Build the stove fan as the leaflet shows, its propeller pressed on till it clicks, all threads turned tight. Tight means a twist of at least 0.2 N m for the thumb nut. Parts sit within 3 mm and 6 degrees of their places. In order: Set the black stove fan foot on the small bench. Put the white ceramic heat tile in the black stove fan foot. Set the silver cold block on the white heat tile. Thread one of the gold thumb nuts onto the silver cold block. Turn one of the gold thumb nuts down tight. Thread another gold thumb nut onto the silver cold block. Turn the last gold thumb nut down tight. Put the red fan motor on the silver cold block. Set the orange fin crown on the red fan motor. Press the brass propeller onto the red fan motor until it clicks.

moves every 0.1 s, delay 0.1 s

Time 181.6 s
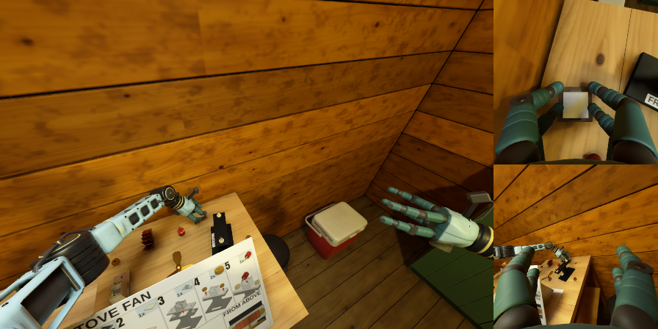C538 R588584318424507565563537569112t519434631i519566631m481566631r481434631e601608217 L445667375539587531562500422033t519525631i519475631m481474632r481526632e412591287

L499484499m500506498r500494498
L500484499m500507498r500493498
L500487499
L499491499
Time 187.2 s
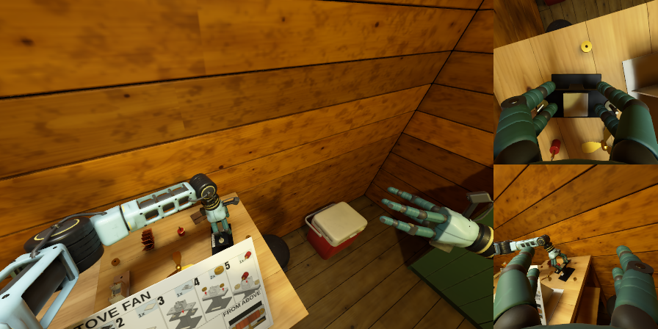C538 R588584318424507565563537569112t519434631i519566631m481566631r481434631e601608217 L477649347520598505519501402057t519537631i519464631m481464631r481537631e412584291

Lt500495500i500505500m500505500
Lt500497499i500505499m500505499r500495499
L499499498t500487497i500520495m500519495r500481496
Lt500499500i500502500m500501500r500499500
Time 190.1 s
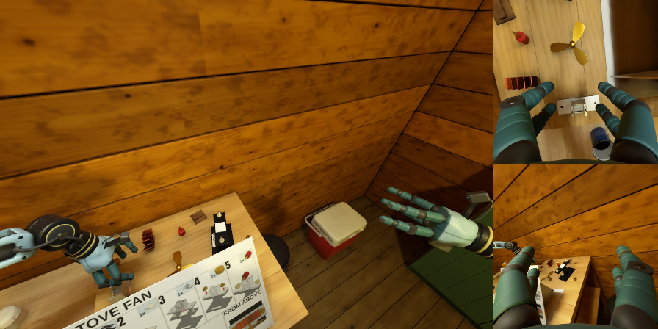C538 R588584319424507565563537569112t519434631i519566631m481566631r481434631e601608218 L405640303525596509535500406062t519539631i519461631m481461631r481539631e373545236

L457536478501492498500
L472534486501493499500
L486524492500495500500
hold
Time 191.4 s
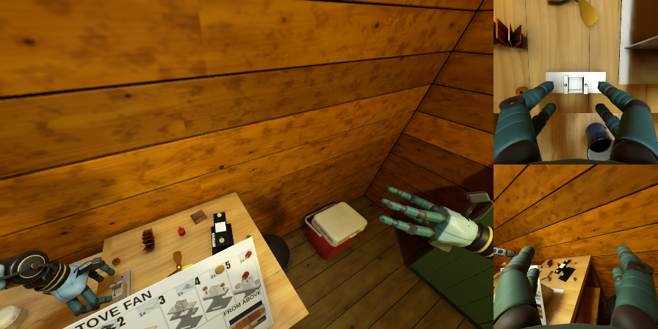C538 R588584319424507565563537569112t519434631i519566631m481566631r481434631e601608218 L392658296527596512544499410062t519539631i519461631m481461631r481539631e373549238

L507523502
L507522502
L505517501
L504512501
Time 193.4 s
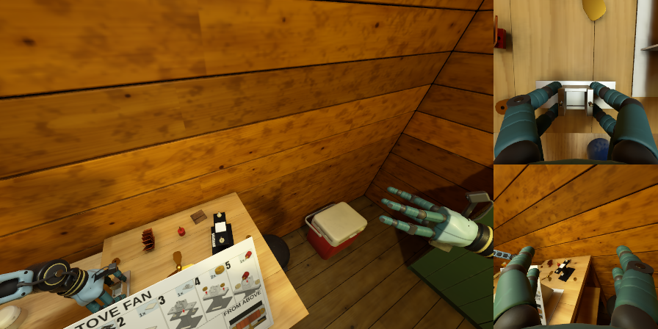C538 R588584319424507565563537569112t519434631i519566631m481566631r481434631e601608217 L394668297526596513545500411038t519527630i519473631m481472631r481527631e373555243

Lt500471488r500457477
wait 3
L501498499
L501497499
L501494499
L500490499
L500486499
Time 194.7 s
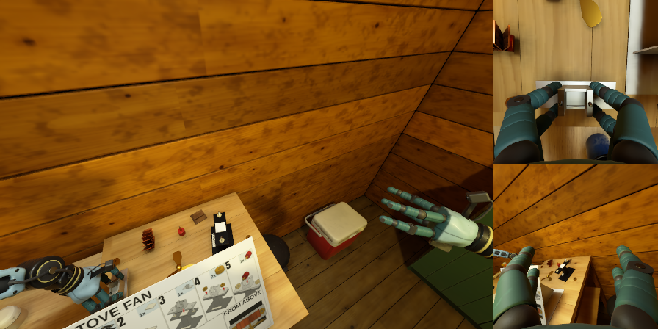C538 R588584319424507565563537569112t519434631i519566631m481566631r481434631e601608217 L394661298526596513545500411038t519526630i519473631m481473631r481527631e373551240

L501495499
hold
hold
L509490505500504500500
L520482513500507500500
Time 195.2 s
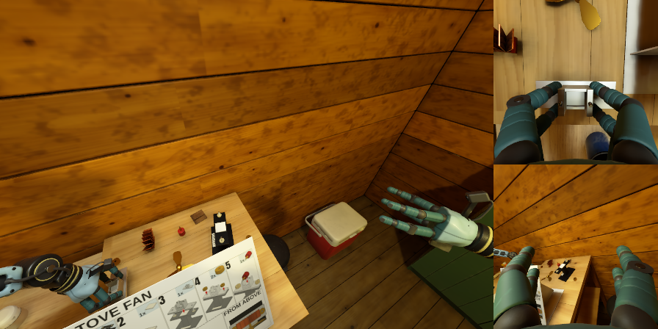C538 R588584319424507565563537569112t519434631i519566631m481566631r481434631e601608217 L395660297526596513545500410038t519526630i519473631m481473631r481527631e373551240

L536474524500509500500
L548472533500510500500
L556472538500509500500
L558473540500509500500
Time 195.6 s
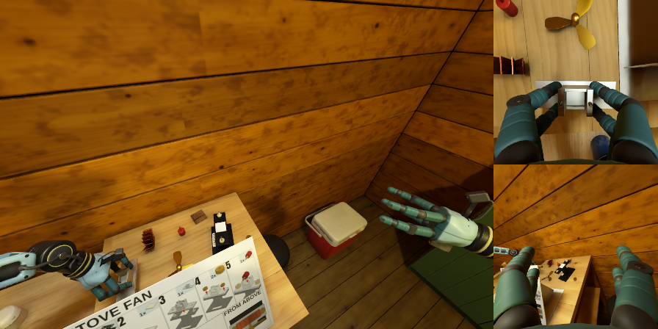C538 R588584319424507565563537569112t519434631i519566631m481566631r481434631e601608218 L406653306527596510535500406038t519526630i519473631m481473631r481527631e373554244

L559475540500508500500
L559476541501508500500
L559477540501507500500
L559477540501506500500e521527549
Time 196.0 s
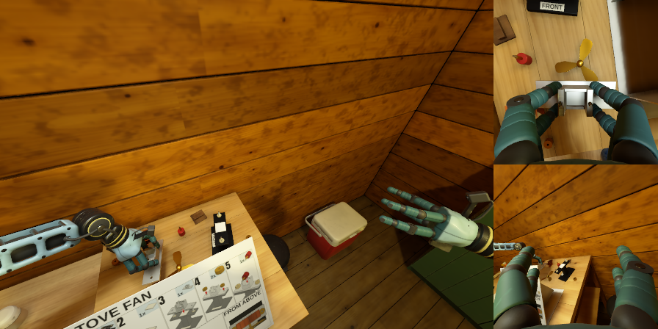C538 R588584319424507565563537569112t519434631i519566631m481566631r481434631e601608217 L426645319528596507526499403038t519526630i519473631m481473631r481527631e376564256

L560478540501505500500
L560479540501504500500
L559481539501503499500
L556483536
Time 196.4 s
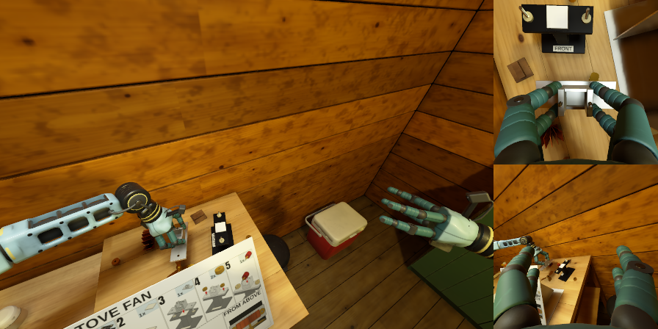C538 R588584318424507565563537569112t519434631i519566631m481566631r481434631e601608217 L446638333528596505520499402038t519526630i519473631m481473631r481527631e385572273

L549488529
L539494522
L524498512
L511499505501500500500
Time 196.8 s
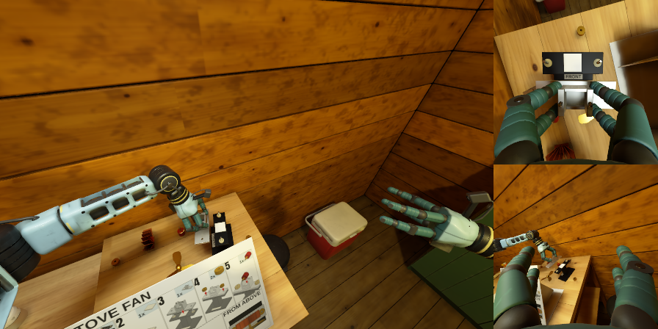C538 R588584318424507565563537569112t519434631i519566631m481566631r481434631e601608217 L461635343529596505519499402038t519526630i519473631m481473631r481527631e395576283

hold
hold
hold
Li501544476m501544476r501457477
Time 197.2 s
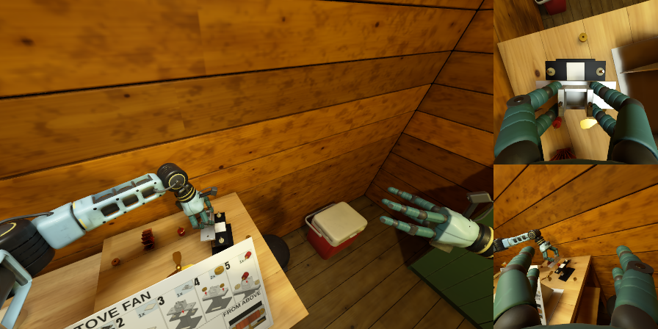C538 R588584318424507565563537569112t519434631i519566631m481566631r481434631e601608217 L463635344529596506519500402038t519526630i519473631m481473631r481527631e396576284

hold
hold
L499499499
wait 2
L506500500t499471489i501544476m501544476r501457477
L514500502500499500500i501544476m501544476r501457477
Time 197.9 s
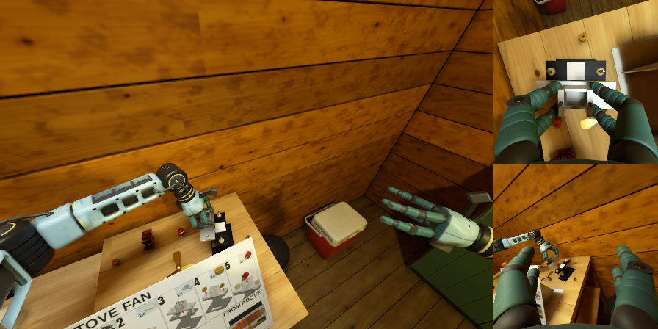C538 R588584318424507565563537569112t519434631i519566631m481566631r481434631e601608217 L464635344529596506519500402038t519526630i519473631m481473631r481527631e396576284

L522500503i501544476m501544476r501457477
L525500504501499501500i501544476m501545476r501457477
L522503503501499501500i501544476m501545476r501457477
L517506502i501544476m501545476r501457477
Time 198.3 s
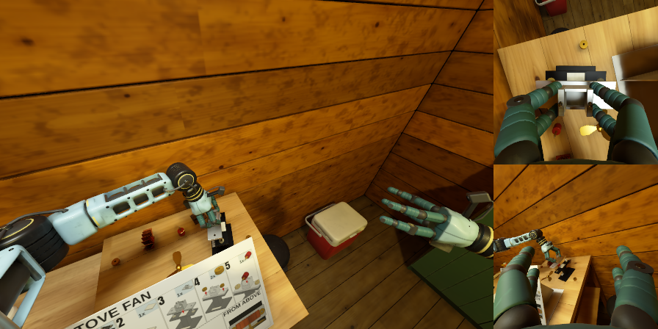C538 R588584318424507565563537569112t519434631i519566631m481566631r481434631e601608217 L471636345528596506520500402038t519527630i519473631m481473631r481527631e401577288

L510508501i501544476m501544476r501457477
L504507500i501544476m501544476r501457477
L500507499i501544476m501545476r501457477
L499507499i501544476m501545476r501457477
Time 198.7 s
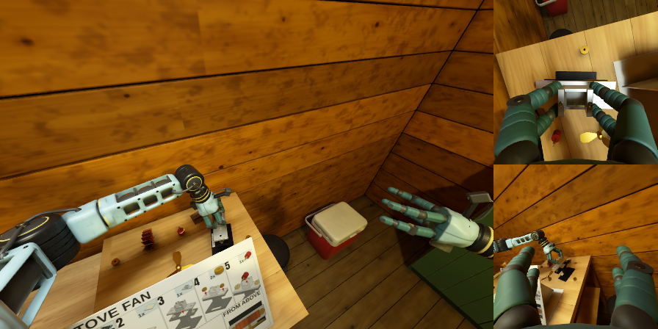C538 R588584318424507565563537569112t519434631i519566631m481566631r481434631e601608217 L474638346528596506521501402038t519527630i519473631m481473631r481527631e404579289

L499505498i501544476m501545475r501457476
hold
hold
L499499499
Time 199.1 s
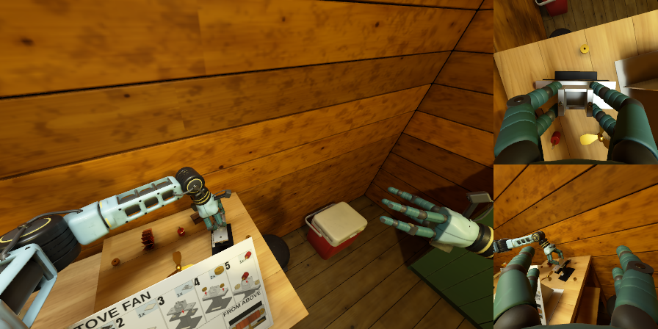C538 R588584318424507565563537569112t519434631i519566631m481566631r481434631e601608217 L474640346528596507521501402038t519527630i519473631m481473631r481527631e404579289

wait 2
L499502499
L499506499
L499509499
L500509499
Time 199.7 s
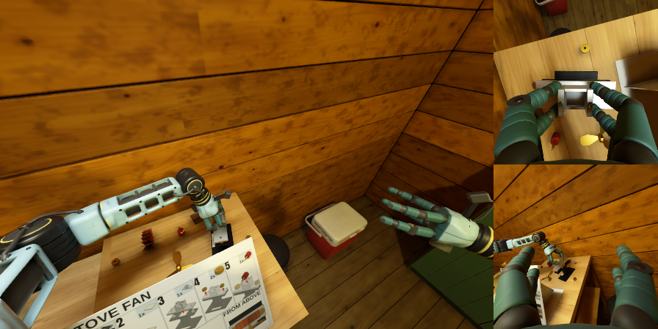C538 R588584318424507565563537569112t519434631i519566631m481566631r481434631e601608217 L474642346528596506521501402038t519527630i519473631m481473631r481527631e404580289

L500507499
L500505498
L499503498
hold
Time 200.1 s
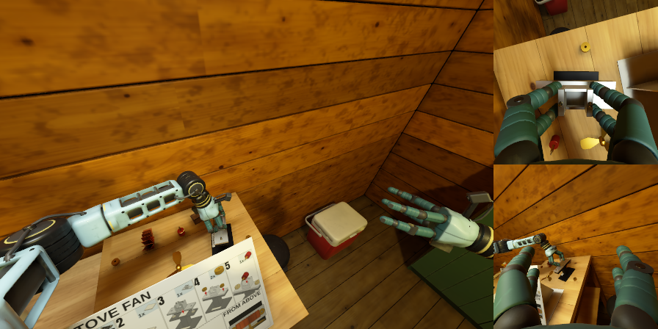C538 R588584318424507565563537569112t519434631i519566631m481566631r481434631e601608217 L474644346528596507521501402038t519527630i519473631m481473631r481527630e405581289

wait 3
Lt500485496i501525492m501525492r501476492
Lt500499500i500499500m500499500r500499500
Lt500502500i500498500m500498500r500502500
Lt500504500i500496500m500496500r500504500
L500501500t500509500i500492500m500492500r500509500
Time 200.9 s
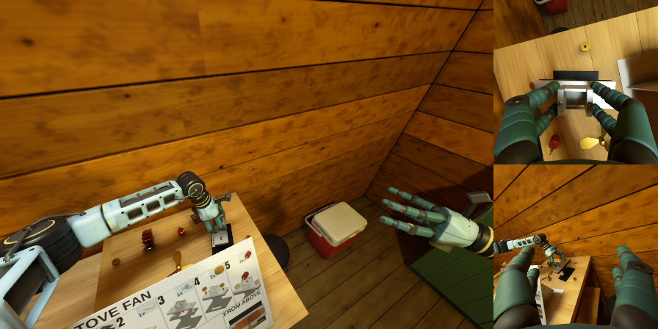C538 R588584318424507565563537569112t519434631i519566631m481566631r481434631e601608217 L474644346528596507521501402044t519529630i519470631m481469631r481529631e404581289

Lt500510500i500491500m500492500r500510500
Lt500506501i500494500m500494500r500507500
Lm500498500r500503500
hold
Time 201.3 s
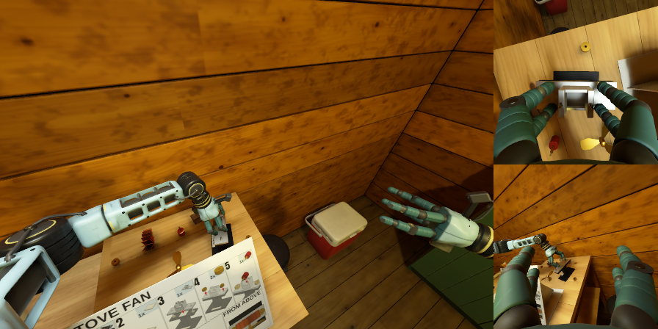C538 R588584318424507565563537569112t519434631i519566631m481566631r481434631e601608217 L474644346528596507521501402059t519538631i519462631m481463631r481538631e405581289

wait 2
L496489498
L493478497
L489465497
L490460497
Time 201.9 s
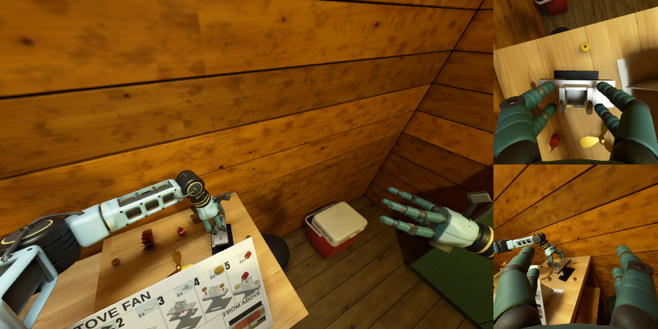C538 R588584318424507565563537569112t519434631i519566631m481566631r481434631e601608217 L473640345528596507521501402059t519538631i519462631m481463631r481538631e402579288

L506463502500498500500
L526474508500496499500
L547495512499494499500
L558517511500494499500
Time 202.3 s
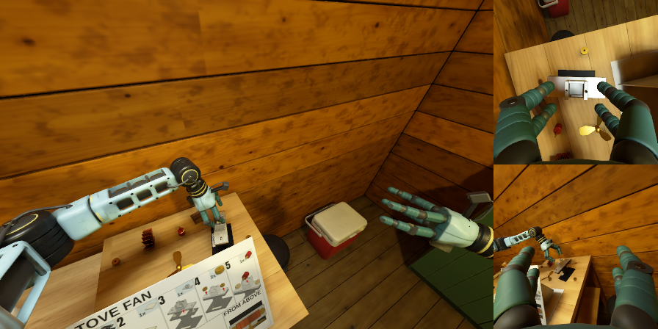C538 R588584318424507565563537569112t519434631i519566631m481566631r481434631e601608217 L478629348528596508524501403059t519538631i519462631m481463631r481538631e406576292

L559537505500494499500
L554549498501494499500
L542557491501494499500
L532559487501494498500
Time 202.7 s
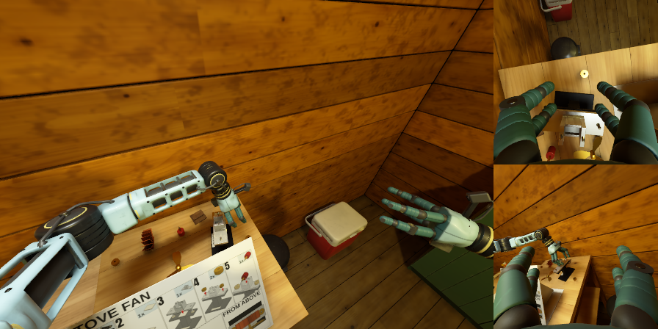C538 R588584318424507565563537569112t519434631i519566631m481566631r481434631e600608217 L494641349528596509530500405059t519538631i519462631m481463631r481538631e421583296

L520555488
L512546491501497499500
L506530495501498499500
hold
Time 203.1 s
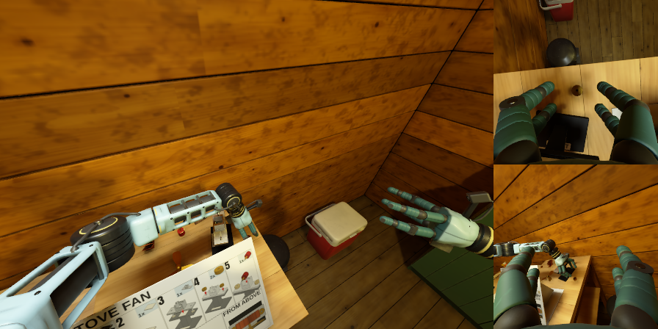C538 R588584318424507565563537569112t519434631i519566631m481566631r481434631e600608217 L502658346529595510535500406059t519538631i519462631m481463631r481538631e427589294

hold
hold
hold
hold
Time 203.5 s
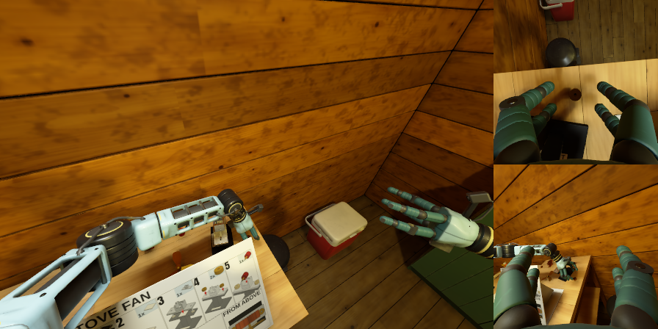C538 R588584318424507565563537569112t519434631i519566631m481566631r481434631e600608217 L503661346529595511535500406059t519538631i519462631m481463631r481538631e428590294

hold
L499501499t500489500i500512500m500511500r500488500
L500504500t500492499i500512499m500512499r500488499
L502508500t500497500i500504500m500504500r500496500
L503511500t500496500i500505500m500505500r500496500
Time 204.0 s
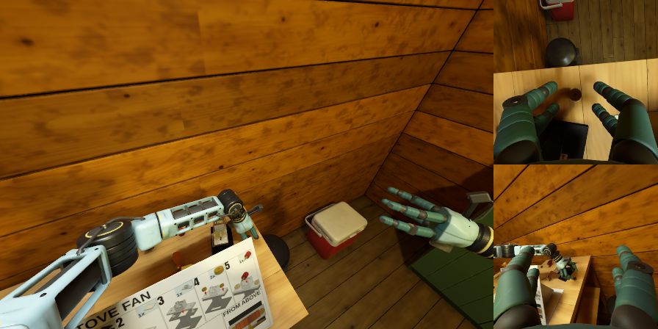C538 R588584318424507565563537569112t519434631i519566631m481566631r481434631e600608217 L503662346529595511535500406043t519530631i519471631m481471631r481529631e428590294

L504514500t500488498i500516497m500516497r500484497
L504516501t500496500i500503500m500503500r500497500
L504516501t500489497i500516496m500516496r500484496
L503514501t500503501i500495501m500494501r500505501
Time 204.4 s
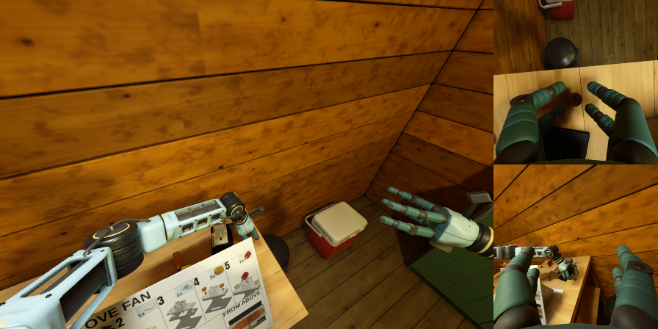C538 R588584318424507565563537569112t519434631i519566631m481566631r481434631e600608217 L504667346529595511535500406028t519523630i519479630m481479630r481521630e432592294

L502511500
L501508500
Li500495501r500505501
L500502499
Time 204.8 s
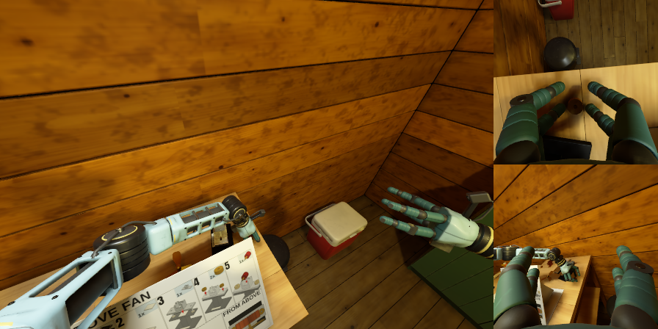C538 R588584318424507565563537569112t519434631i519566631m481566631r481434631e600608217 L505671347529595511535500406034t519525631i519475631m481474631r481525630e434593293

L500500499
hold
hold
hold
Lt500495500i500505500m500504500r500496500
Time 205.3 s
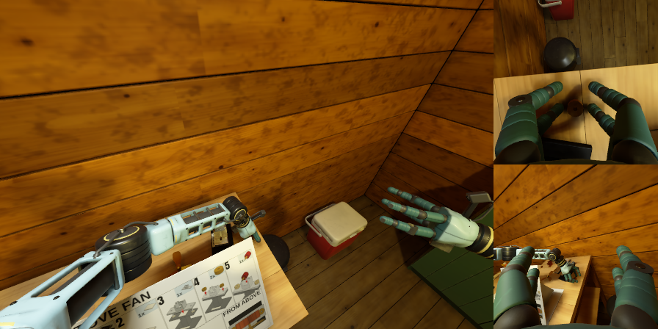C538 R588584318424507565563537569112t519434631i519566631m481566631r481434631e600608217 L505671347529595511535500406035t519525631i519474631m481474631r481526631e435593293

hold
Lt500495500m500504500r500496500
Lt500496500i500505500m500504500r500496500
Lt500497500m500504500r500496500
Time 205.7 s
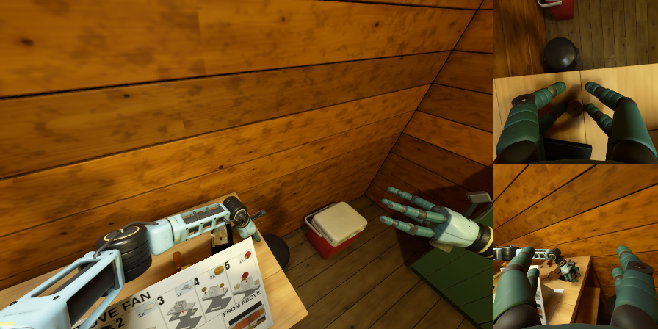C538 R588584318424507565563537569112t519434631i519566631m481566631r481434631e600608217 L506671347529595511535500406023t519519631i519480631m481479631r481521631e435593293

Lm500504500r500496500
Lt500497499i500504499m500504499r500496499
Lt500490496i500515494m500514495r500486495
Lt500484493i500524489m500523490r500477490
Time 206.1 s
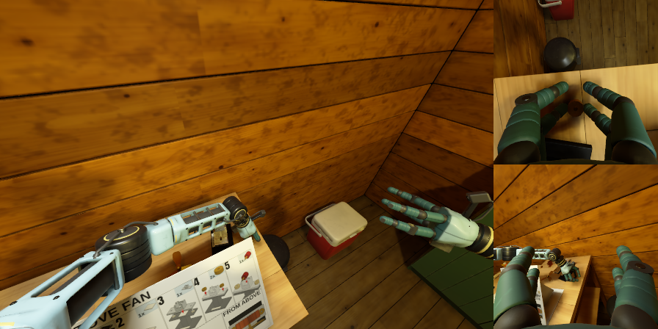C538 R588584318424507565563537569112t519434631i519566631m481566631r481434631e600608217 L505671347529595511535500406014t519515630i519485630m481482630r481518630e435593293

Lr500477490
Lt500508503i500489504m500500501r500500501
hold
Lt500509504i500487505m500500501r500501501
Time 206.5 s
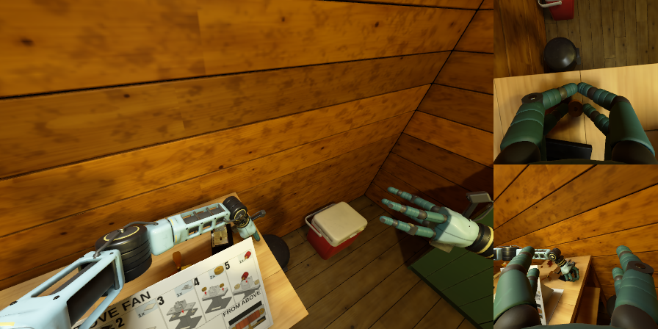C538 R588584318424507565563537569112t519434631i519566631m481566631r481434631e600608217 L506671347529595511535500406009t519514629i519489628m481481631r481518631e435593293

Lm500501501
Lr500499500
L499499499m500502500
L499498499r500498500
L499495499m500503499
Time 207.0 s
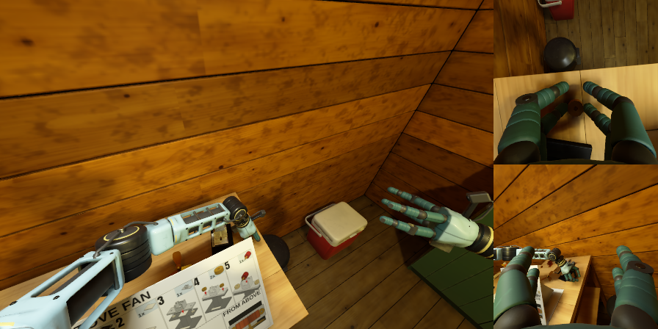C538 R588584318424507565563537569112t519434631i519566631m481566631r481434631e600608217 L506671347529595511535500406019t519518631i519483631m481481632r481519631e435593293

L499491499
L499487499r500497500
L499484499m500503499r500497499
L499484499
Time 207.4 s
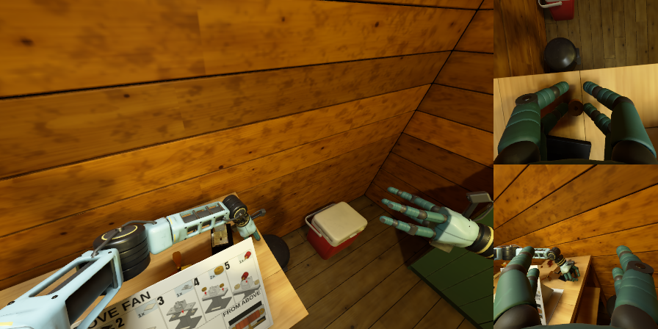C538 R588584318424507565563537569112t519434631i519566631m481566631r481434631e600608217 L506667347529595511535500406019t519518631i519483631m481482632r481519632e433592294

L499486499r500496499
Lm500503499
Lm500504499r500496499
hold
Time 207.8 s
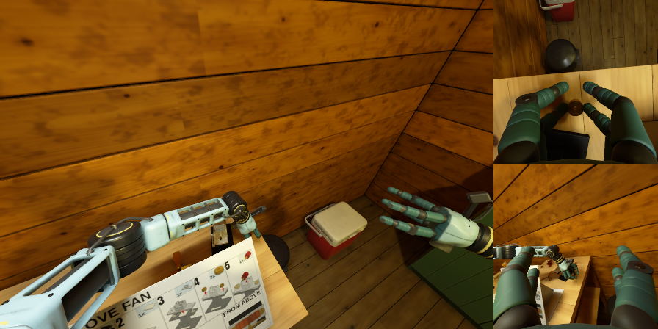C538 R588584318424507565563537569112t519434631i519566631m481566631r481434631e600608217 L506664347529595511535500406019t519518631i519483631m481482632r481518632e432591294

hold
L499487500500493501500r500496498
L500473502500485501500m500504498
L500457507500475500500
L498449511500468500500r500496498
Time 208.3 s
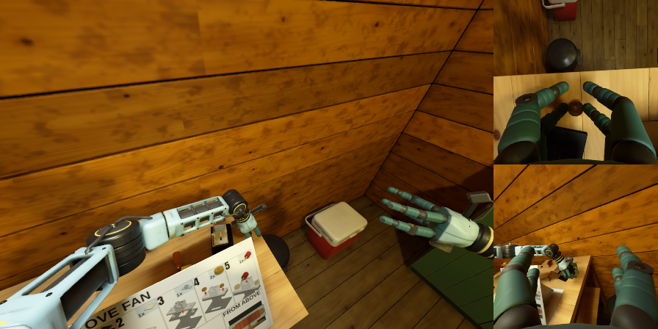C538 R588584318424507565563537569112t519434631i519566631m481566631r481434631e600608217 L506659347527595514544500410019t519518631i519483631m481482631r481518631e430588295

L495446515500464500500m500505499
L491447517500462500500m500505499r500495499
L485451518500462500500
L479456517500461500500
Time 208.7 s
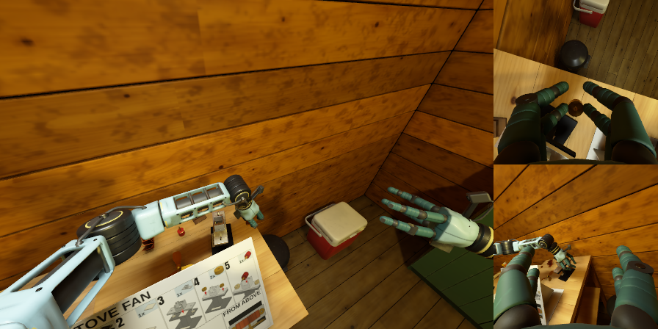C538 R588584318424507565563537569112t519434631i519566631m481566631r481434631e600608217 L504642353520595523576500435019t519518631i519482631m481482631r481518631e429582298

L472462516500461500500
L466467515500461500500
L460475513500462500500
L455482512500462501500
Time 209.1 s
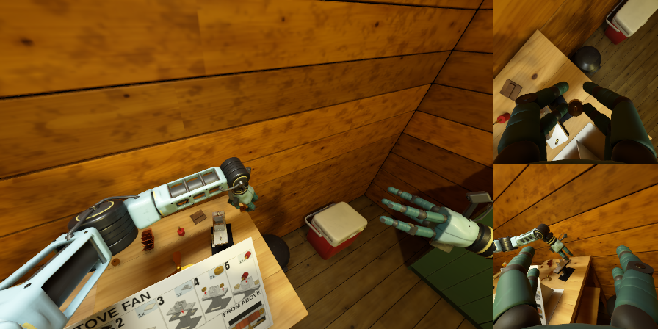C538 R588584318424507565563537569112t519434631i519566631m481566631r481434631e600608217 L495629359508595530597500475019t519518631i519482631m481482631r481518631e426578299

L452493509500462501500m500506498
L451502507500462501500r500494498
L453516505500463500500
L458527503500465500500
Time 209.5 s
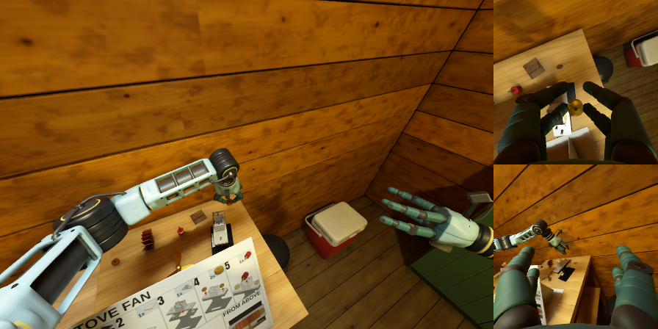C538 R588584318424507565563537569112t519434631i519566631m481566631r481434631e600608217 L479627362494595530598500519019t519518631i519482631m481482631r481518631e421578298

L469534502500471500500
L481534500500478500500
L491524499500487501500
hold
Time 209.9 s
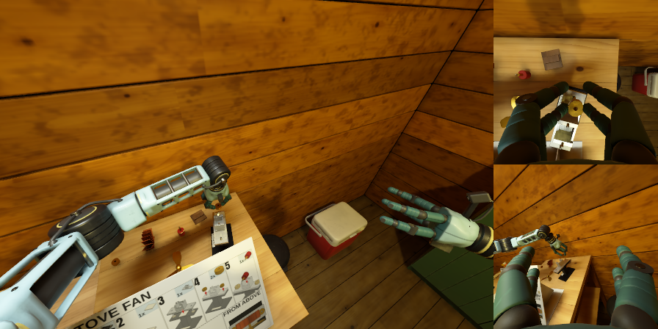C538 R588584318424507565563537569112t519434631i519566631m481566631r481434631e601608217 L469638363485595526587500549019t519518631i519482631m481482631r481518631e421582296

Lm500506498r500494498
hold
hold
L500500499501500499500
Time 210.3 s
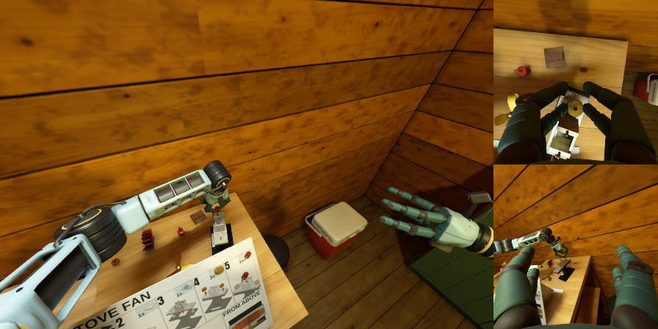C538 R588584318424507565563537569112t519434631i519566631m481566631r481434631e600608217 L469640363483595526585501552019t519518631i519482631m481482631r481518631e422582296

L500502499
L499504499501500499500m500507498r500493498
L499505499
L499506499
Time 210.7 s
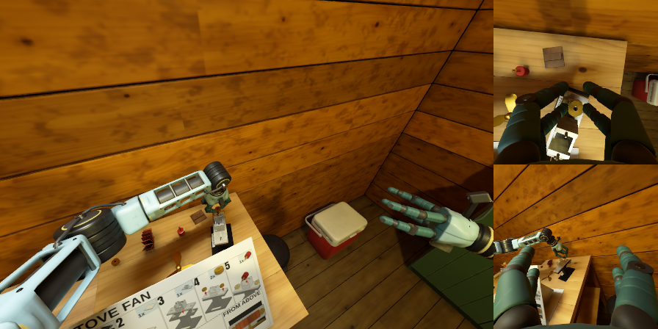C538 R588584318424507565563537569112t519434631i519566631m481566631r481434631e601608217 L469641363484595527585500552019t519518631i519482631m481482631r481518631e421583296

L499508499
L499508498
L499507498
L499504499
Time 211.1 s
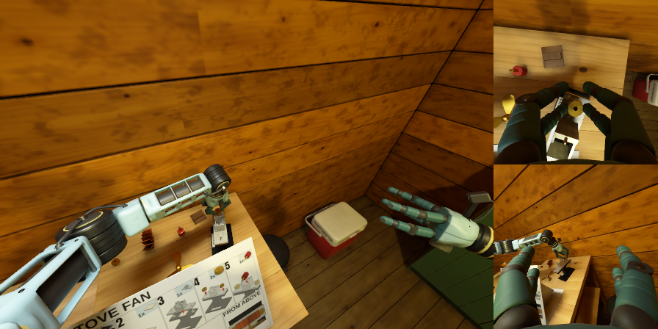C538 R588584318424507565563537569112t519434631i519566631m481566631r481434631e601608217 L469643363484595526585500552019t519518631i519482631m481482631r481518631e422584296

L499503499
hold
Lm500507498
hold
hold
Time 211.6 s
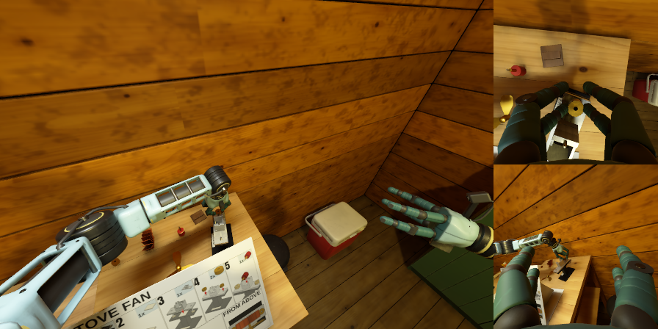C538 R588584318424507565563537569112t519434631i519566631m481566631r481434631e601608217 L469644363484595527585499552019t519518631i519482631m481482631r481518631e422584296

Lt500512500i500488500m500495499r500505499
Lm500492499r500507499
Li500490500m500491499r500509499
Lm500492500r500508500
hold
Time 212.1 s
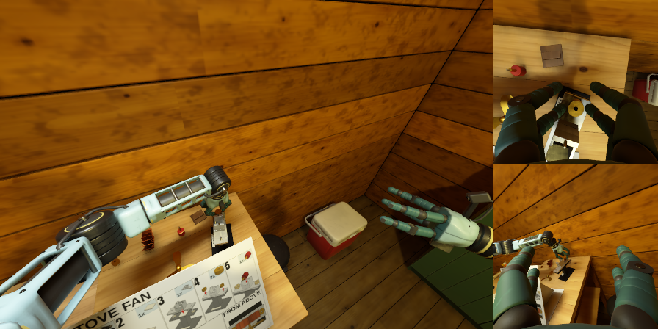C538 R588584318424507565563537569112t519434631i519566631m481566631r481434631e601608217 L469644363484595526585499552041t519529631i519472631m481475630r481525630e422584296

Lm500497501r500503501
hold
hold
L500495498t500488500i500512500m500512500r500488500
L501490496e499501499
